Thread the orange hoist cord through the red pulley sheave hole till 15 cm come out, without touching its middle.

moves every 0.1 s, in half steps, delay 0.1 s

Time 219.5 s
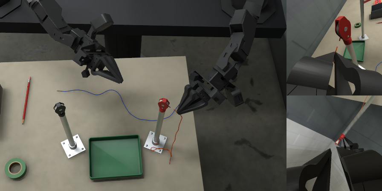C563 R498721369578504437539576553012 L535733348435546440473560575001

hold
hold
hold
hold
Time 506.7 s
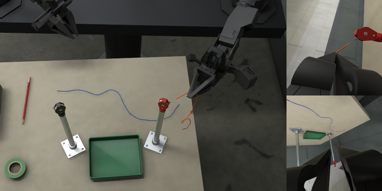C563 R462751421569544443564501577014 L539713350446494416499600494000

hold
hold
hold
hold
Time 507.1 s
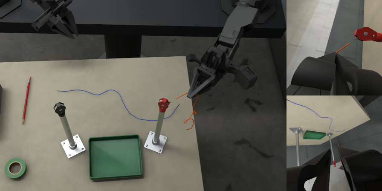C563 R462751421569544443564501577014 L539713350446494416498600494000

hold
hold
hold
hold
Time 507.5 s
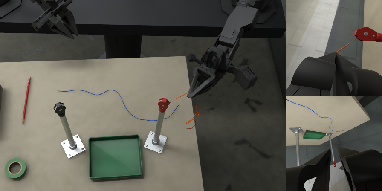C563 R462751421569544443564501577014 L539713350446494416498600494000

hold
hold
hold
hold
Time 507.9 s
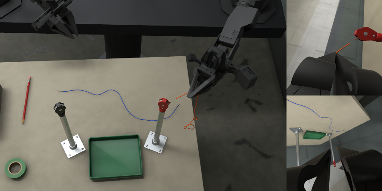C563 R462751421569544443564501577014 L539713350446494416498600494000

hold
hold
hold
hold
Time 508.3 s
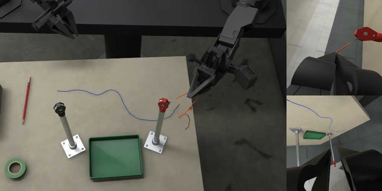C563 R462751421569544443564501577014 L539713350446494416498600494000

hold
hold
hold
hold
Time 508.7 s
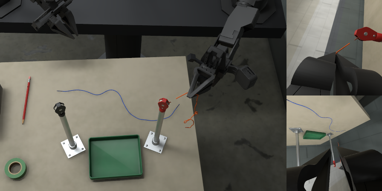C563 R462751421569544443564501577014 L539713350446494416498600494000

hold
hold
hold
hold
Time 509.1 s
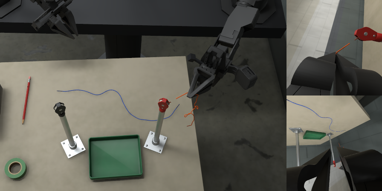C563 R462751421569544443564501577014 L539713350446494416498600494000

hold
hold
hold
hold
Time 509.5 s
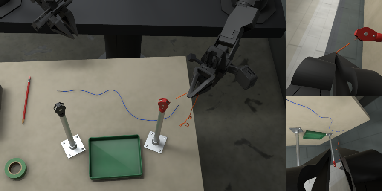C563 R462751421569544443564501577014 L539713350446494416498600494000

L527438504
hold
hold
hold
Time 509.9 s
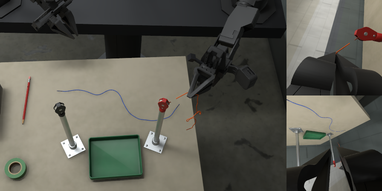C563 R462751421569544443564501577014 L539713350446494416499600494000

hold
hold
hold
hold
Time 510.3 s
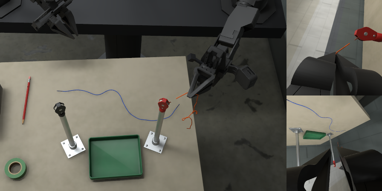C563 R462751421569544443564501577014 L539713350446494416498600494000

hold
hold
hold
hold
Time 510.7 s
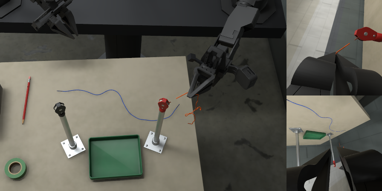C563 R462751421569544443564501577014 L539713350446494416498600494000

hold
hold
hold
hold
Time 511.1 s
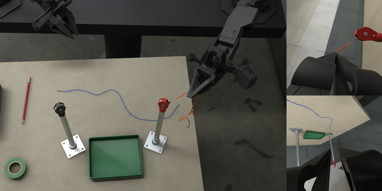C563 R462751421569544443564501577014 L539713350446494416498600494000

hold
hold
hold
hold
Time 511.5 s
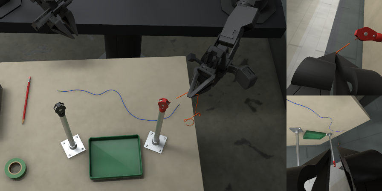C563 R462751421569544443564501577014 L539713350446494416498600494000

hold
hold
hold
hold
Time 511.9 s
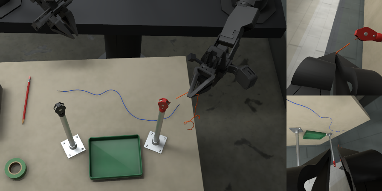C563 R462751421569544443564501577014 L539713350446494416498600494000

hold
hold
L517428507482496496500
L507420510475498486500
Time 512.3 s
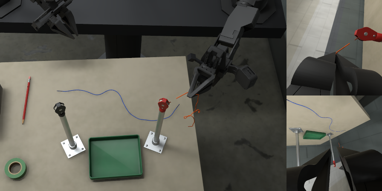C563 R462751421569544443564501577014 L539713350446494416500600493000

L497412513471500479500
L490402516468500476500
L487400518465500475500
L485400519465500475500
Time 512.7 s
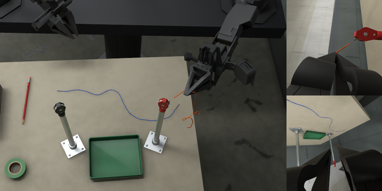C563 R462751421569544443564501577014 L536710351444495417516597483000

L482402522466502477500
L480402523466502477500
L477404525464502478500
L473404527464504478500
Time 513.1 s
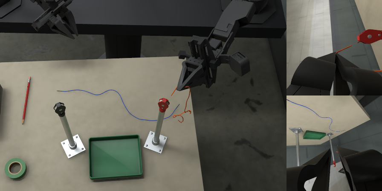C563 R462751421569544443564501577014 L531707352442495419533590471000

L470410529464504478500
L468416530464504478500
L464420532464504478500
L459424534465506480500
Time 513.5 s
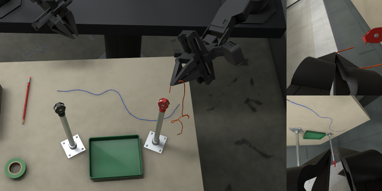C563 R462751421569544443564501577014 L527704354440494421547578458000

L453428535466508481500
L449432537466508481500
L444440535465508480500
L438446536465510480500
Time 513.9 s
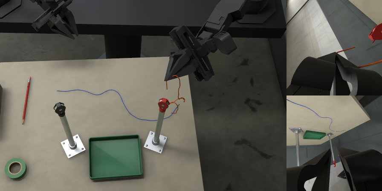C563 R462751421569544443564501577014 L523702356438493422558562448000

L431448537466510481500
L429450541466512481500
L423452543464512482500
L422456544464514482500
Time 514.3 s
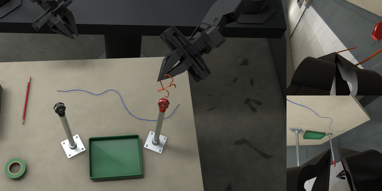C563 R462751421569544443564501577014 L519703356436493423566546441000

L420460545464514482500
L417462544465516484500
L415464545464516482500
L412468547464516482500
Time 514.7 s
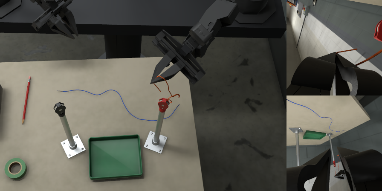C563 R462751421569544443564501577014 L515706355434491425571524434000

L408470549463518481500
L406472550467518483500
L415466552472518489500
hold
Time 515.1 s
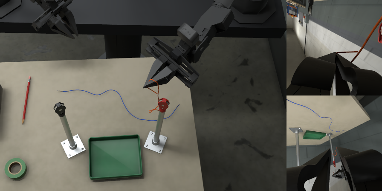C563 R462751421569544443564501577014 L511709354432491427573504431000

hold
hold
hold
hold
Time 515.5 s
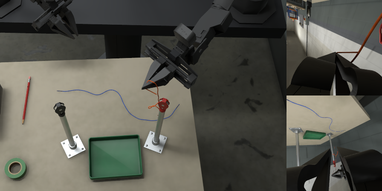C563 R462751421569544443564501577014 L510709354432490428572502431000

hold
hold
hold
hold
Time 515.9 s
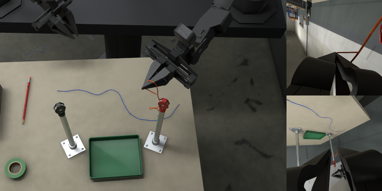C563 R462751421569544443564501577014 L510709354432490428572502431000

hold
hold
hold
hold
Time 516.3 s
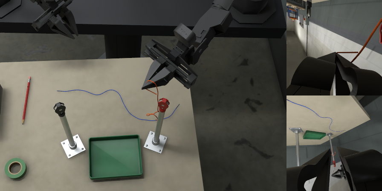C563 R462751421569544443564501577014 L510709354432490428572502431000

hold
hold
hold
hold
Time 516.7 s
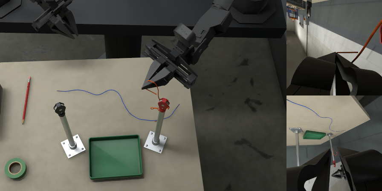C563 R462751421569544443564501577014 L510709354432490428572502431000

hold
hold
hold
hold
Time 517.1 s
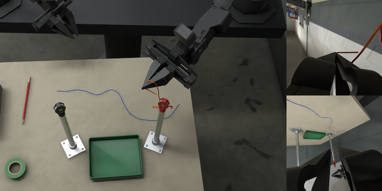C563 R462751421569544443564501577014 L510709354432490428572502431000

hold
hold
hold
hold
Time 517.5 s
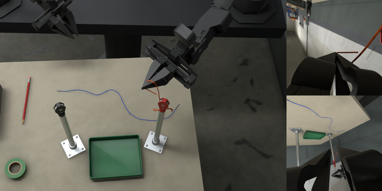C563 R462751421569544443564501577014 L510709354432490428572502431000

hold
hold
hold
hold
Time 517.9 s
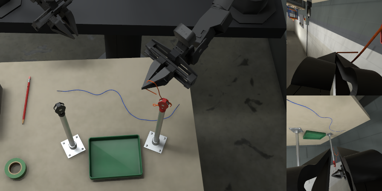C563 R462751421569544443564501577014 L510709354431490428572502431000

hold
hold
hold
hold
